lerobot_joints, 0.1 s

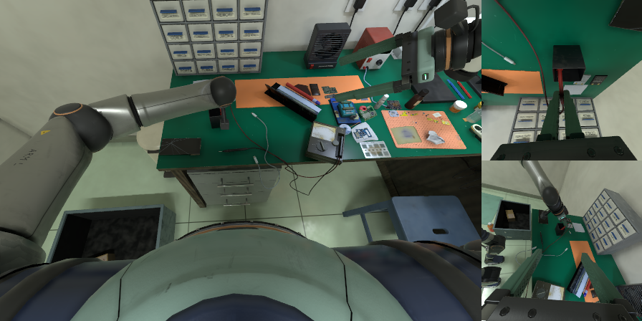R joints 28 68 -8 113 -73 73 -53, 440 -247 321, 36 69 -62, 93 -24 27, 80. L joints 70 11 -90 75 -150 73 -94, 606 45 108, 65 10 -75, -18 98 -2, 8. Torso joints 354. Camera 104 -3 604, 46 -2 -89, -5 -100 0
{"right_j1.pos": 27.6, "right_j2.pos": 67.5, "right_j3.pos": -7.6, "right_j4.pos": 112.9, "right_j5.pos": -73.3, "right_j6.pos": 73.5, "right_j7.pos": -52.9, "right_grip.pos": 100, "left_j1.pos": 69.8, "left_j2.pos": 11.2, "left_j3.pos": -90.0, "left_j4.pos": 75.4, "left_j5.pos": -149.8, "left_j6.pos": 73.4, "left_j7.pos": -93.7, "left_grip.pos": 10, "t1.pos": 353.9}

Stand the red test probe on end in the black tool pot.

{"right_j1.pos": 27.5, "right_j2.pos": 67.5, "right_j3.pos": -7.6, "right_j4.pos": 112.9, "right_j5.pos": -73.3, "right_j6.pos": 73.5, "right_j7.pos": -52.9, "right_grip.pos": 100, "left_j1.pos": 69.4, "left_j2.pos": 11.0, "left_j3.pos": -90.3, "left_j4.pos": 74.7, "left_j5.pos": -149.9, "left_j6.pos": 72.7, "left_j7.pos": -93.6, "left_grip.pos": 0, "t1.pos": 354.1}
